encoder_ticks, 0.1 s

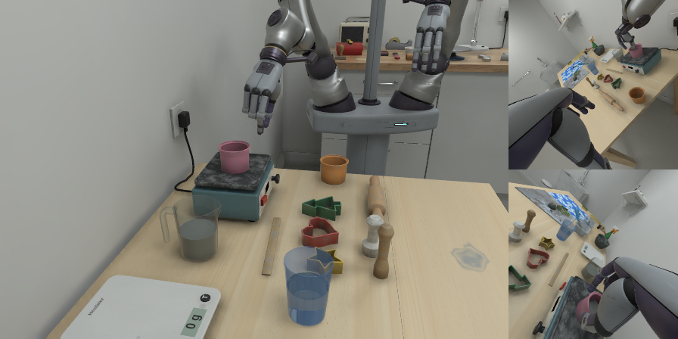R joints 8 33 85 -68 32 56, 657 -451 200, 1 -15 -99, 92 -38 7, 17, tips 17 23 136, 25 77 138, 6 36 98, -11 30 87. L joints -42 19 110 -44 35 44, 464 -10 302, 0 0 -100, -91 42 0, 106, tips 17 12 136, 28 -115 137, 5 -116 138, -18 -116 134. Camera 1600 -468 514, -91 0 -42, 1 100 -2
2144,2429,3018,1274,2415,2686,17,17,23,136,25,77,138,6,36,98,-11,30,87,1567,2261,3299,1552,2447,2552,106,17,12,136,28,-115,137,5,-116,138,-18,-116,134

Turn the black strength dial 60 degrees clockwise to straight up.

2110,2473,2972,1281,2509,2610,21,17,21,137,25,81,138,5,37,98,-11,30,87,1568,2260,3299,1553,2446,2551,106,17,12,136,28,-115,137,5,-116,138,-18,-116,134
